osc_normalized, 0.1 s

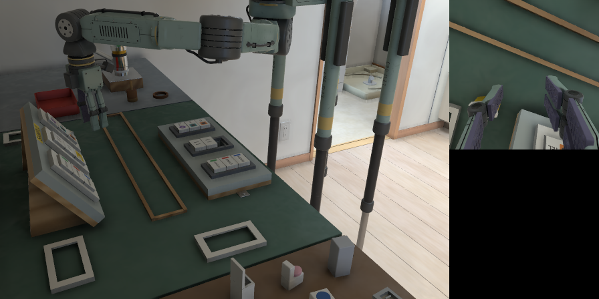R 760 -11 78, -2 0 -100, -37 93 1, 56. Base. Camera 891 1087 540, -38 -80 -47, -90 43 0

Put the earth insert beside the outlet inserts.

[0.108, -0.081, -0.026, -0.004, -0.003, 0.033, 0.06, 0.000, 0.000, 0.000]
